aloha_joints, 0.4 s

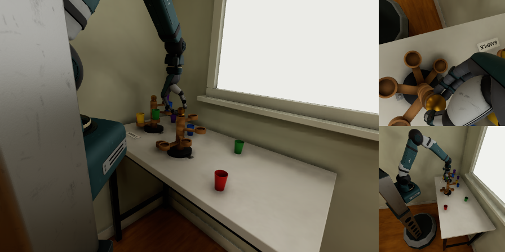R joints 23 25 107 48 -99, 467 -208 196, -15 -58 -80, 19 78 -60, 28, tips 15 25 124, 21 68 125, 4 69 125. Torso joints 667. Base. Camera -238 -230 367, 94 -3 -33, -1 -100 6
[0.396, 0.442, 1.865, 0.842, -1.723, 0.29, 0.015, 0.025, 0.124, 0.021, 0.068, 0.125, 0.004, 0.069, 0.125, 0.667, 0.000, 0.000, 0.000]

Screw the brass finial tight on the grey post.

[0.446, 0.512, 1.752, 0.879, -0.785, 0.13, 0.016, 0.041, 0.120, 0.021, 0.057, 0.122, 0.004, 0.062, 0.123, 0.667, 0.000, 0.000, 0.000]
